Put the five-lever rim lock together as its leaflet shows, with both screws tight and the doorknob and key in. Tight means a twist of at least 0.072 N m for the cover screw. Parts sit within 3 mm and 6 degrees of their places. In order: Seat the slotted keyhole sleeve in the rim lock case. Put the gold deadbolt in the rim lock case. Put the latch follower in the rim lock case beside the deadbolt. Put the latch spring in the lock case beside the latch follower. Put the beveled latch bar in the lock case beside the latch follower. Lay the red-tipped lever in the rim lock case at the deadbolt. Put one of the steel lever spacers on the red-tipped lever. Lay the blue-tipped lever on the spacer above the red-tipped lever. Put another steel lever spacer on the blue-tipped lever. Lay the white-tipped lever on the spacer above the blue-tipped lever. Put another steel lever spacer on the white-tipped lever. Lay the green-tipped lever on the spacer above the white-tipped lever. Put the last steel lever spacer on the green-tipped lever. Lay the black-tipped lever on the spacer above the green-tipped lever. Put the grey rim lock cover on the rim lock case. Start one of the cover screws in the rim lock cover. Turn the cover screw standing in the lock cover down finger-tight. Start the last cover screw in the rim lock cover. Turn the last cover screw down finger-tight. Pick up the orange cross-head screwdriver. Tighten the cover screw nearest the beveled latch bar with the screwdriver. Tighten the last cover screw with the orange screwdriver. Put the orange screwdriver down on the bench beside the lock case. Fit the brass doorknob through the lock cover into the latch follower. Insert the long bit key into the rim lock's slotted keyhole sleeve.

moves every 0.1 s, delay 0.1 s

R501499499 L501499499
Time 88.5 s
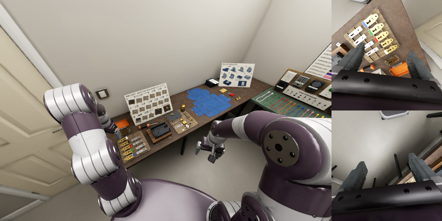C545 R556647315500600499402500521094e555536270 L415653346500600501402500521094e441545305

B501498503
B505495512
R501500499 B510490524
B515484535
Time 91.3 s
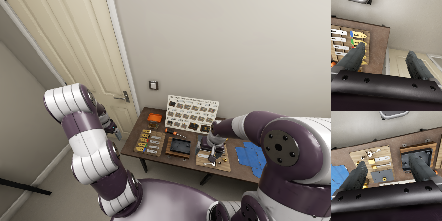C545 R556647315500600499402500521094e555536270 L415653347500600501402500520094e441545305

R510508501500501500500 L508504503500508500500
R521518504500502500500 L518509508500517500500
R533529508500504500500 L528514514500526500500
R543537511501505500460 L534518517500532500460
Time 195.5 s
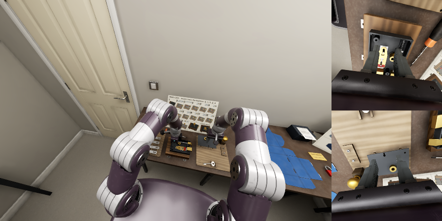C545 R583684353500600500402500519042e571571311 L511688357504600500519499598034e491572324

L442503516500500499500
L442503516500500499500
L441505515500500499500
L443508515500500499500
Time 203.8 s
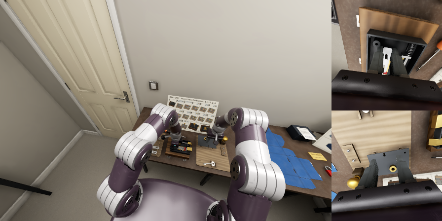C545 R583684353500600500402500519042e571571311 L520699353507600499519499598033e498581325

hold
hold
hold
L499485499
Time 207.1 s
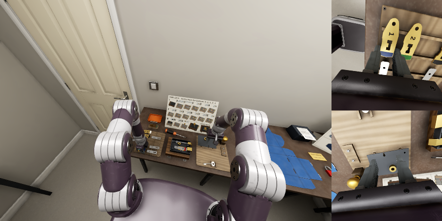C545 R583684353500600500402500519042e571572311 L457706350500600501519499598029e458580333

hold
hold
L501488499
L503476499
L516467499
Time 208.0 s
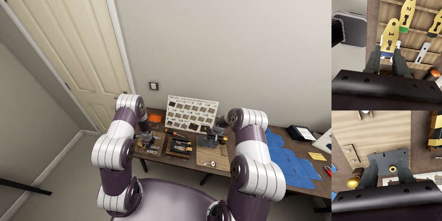C545 R583684353500600500402500519042e571572311 L475691350499600501519499598029e472568326

L560500499
L560500498
L559500498
L560499499
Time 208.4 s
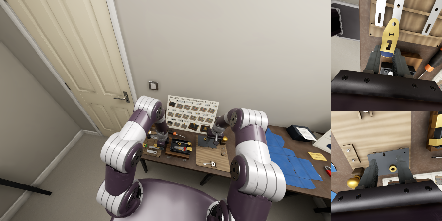C545 R583684353500600500402500519042e571572311 L501691350499600501519499598029e489570323

L560499499
L559500499
L557500499
L547501499
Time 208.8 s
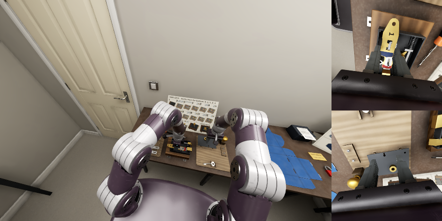C545 R583684353500600500402500519042e570572311 L526691350499600501519499598029e502575319

L535502499
L520505499
L509507499
hold
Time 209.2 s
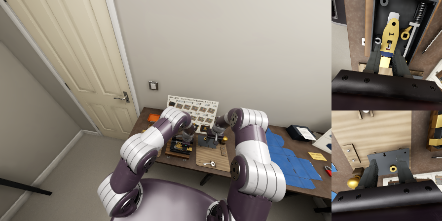C545 R583684353500600500402500519042e570572311 L536693350500600501519499598029e507579318

hold
L499499499
hold
L499500499
L498501500
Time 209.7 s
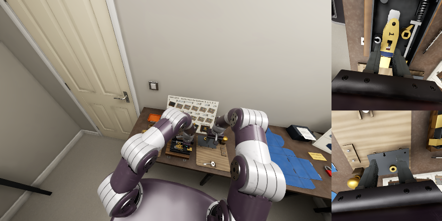C545 R583684353500600500402500519042e570572311 L536694350501600501519499598029e508580319

L498501500499499499500
hold
L499500499
hold
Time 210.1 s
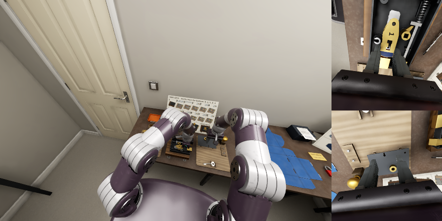C545 R583684353500600500402500519042e570572311 L536695350501600500518500598029e508581319

L499500498
L499500499
L500500500
L500500499
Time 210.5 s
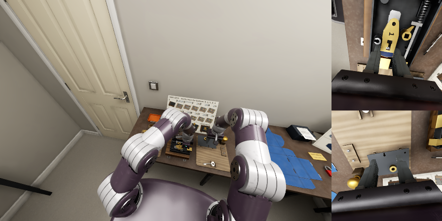C545 R583684353500600500402500519042e570572311 L536695350501600500518500598029e508581319

hold
hold
L499500500
hold
L499500499
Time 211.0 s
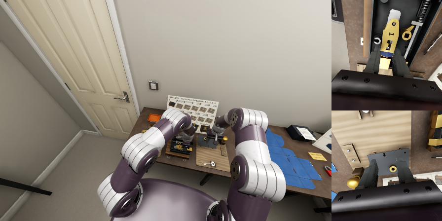C545 R583684353500600500402500519042e570572311 L536695350501600500518500598029e508582319

L498500498
hold
hold
L499499499
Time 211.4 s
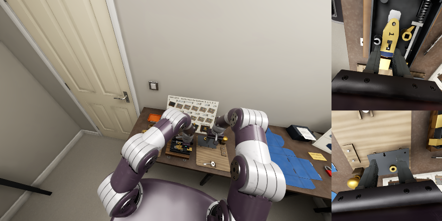C545 R583684353500600500402500519042e570572310 L536696350501600500519500598029e508581319

L499500499
L499502499
L499504499
L499506499
L499505499
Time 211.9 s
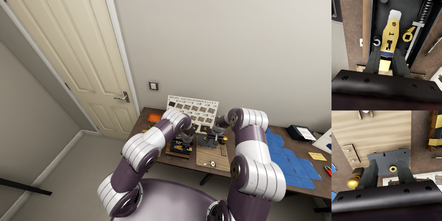C545 R583684353500600500402500519042e570572311 L536698350501600500519500598029e509583320

L499502499
L499500499
hold
hold
L499499499500500500515
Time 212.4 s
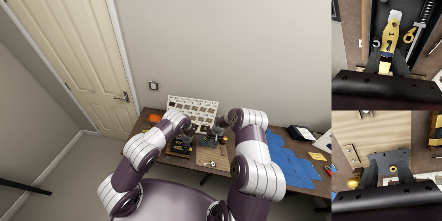C545 R583684353500600500402500519042e570572311 L536699350501600500518500598029e509584320

L499499499500500500505
hold
hold
hold
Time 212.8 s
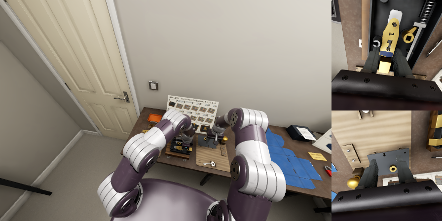C545 R583684353500600500402500519042e570572311 L536699350501600500519500598034e509584320

hold
L499489499
L496478499
L481474501500499499500
L463477503500499499500
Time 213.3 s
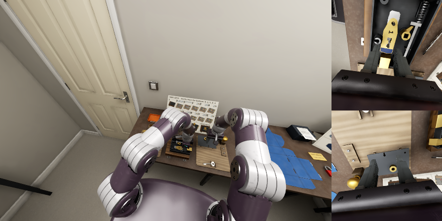C545 R583684353500600500402500519042e570572311 L533691350502600500518499598034e505577319

L451488505500499499500
L444498506499499499500
L442502506499499499500
L442502506500499499493
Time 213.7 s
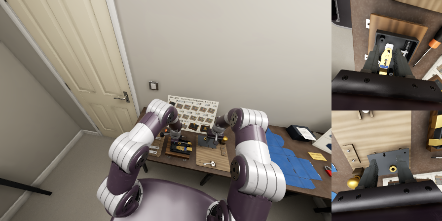C545 R583684353500600500402500519042e571572311 L514689352504600500517499599034e496572321

L442503506500499499500
L442503505500499499500
L442505505500499499500
L444509505500499499500
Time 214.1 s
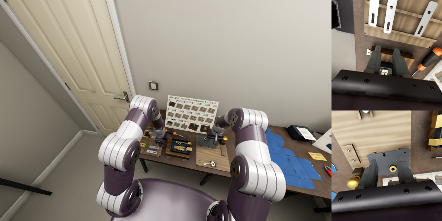C545 R583684353500600500402500519042e571572311 L486691355507600500515499599027e476570326

L454517505
L466524503500499500500
L480524501
L491519500
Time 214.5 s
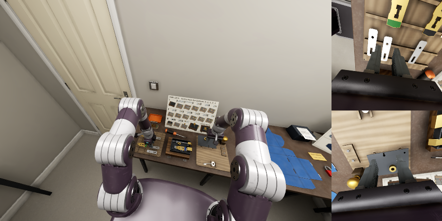C545 R583684353500600500402500519042e571572310 L472699357508600499514500599027e466577331

L497511499
hold
hold
hold
